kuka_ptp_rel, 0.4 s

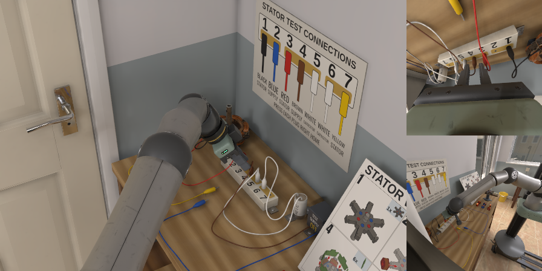R joints 52 66 21 53 119 -62 -85, 507 -595 896, -19 -54 -82, 94 -34 0, 21. Torso joints 528. Camera -467 28 1859, 71 -37 -60, -47 -88 -2

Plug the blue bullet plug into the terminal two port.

PTP_REL {A1 -2.71, A2 -8.44, A3 -3.79, A4 11.18, A5 -1.69, A6 3.01, A7 26.41}
